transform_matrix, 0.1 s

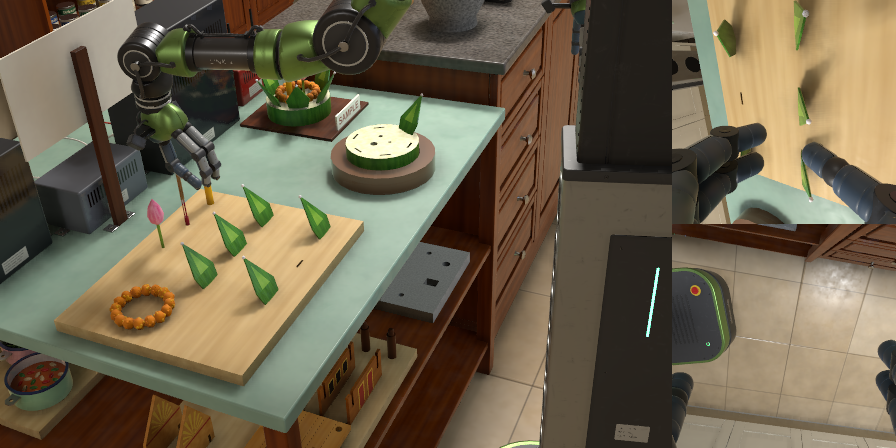R 563 71 188, 0 0 -100, 100 0 0, 126, tips 0 -75 146, 12 74 147, -12 74 147. L 99 716 162, -13 -50 -86, 36 78 -51, 26, tips 0 22 146, 12 -21 147, -12 -21 147. Base. Camera -1114 174 896, 81 21 -55, 20 -98 -7
right matrix: 0.000 1.000 -0.002 0.563 1.000 0.000 -0.002 0.071 -0.002 -0.002 -1.000 0.188; gripper: 0.126; thumb: 0.000 -0.075 0.146; index: 0.012 0.074 0.147; middle: -0.012 0.074 0.147
left matrix: -0.924 0.359 -0.133 0.099 0.375 0.780 -0.501 0.716 -0.075 -0.513 -0.855 0.162; gripper: 0.026; thumb: 0.000 0.022 0.146; index: 0.012 -0.021 0.147; middle: -0.012 -0.021 0.147
base: 0.000 0.000 0.000

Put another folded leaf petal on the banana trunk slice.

right matrix: 0.000 1.000 -0.001 0.563 1.000 0.000 -0.001 0.071 -0.001 -0.001 -1.000 0.188
left matrix: -0.936 0.330 -0.118 0.099 0.344 0.798 -0.494 0.714 -0.069 -0.503 -0.861 0.118; gripper: 0.025; index: 0.012 -0.020 0.147
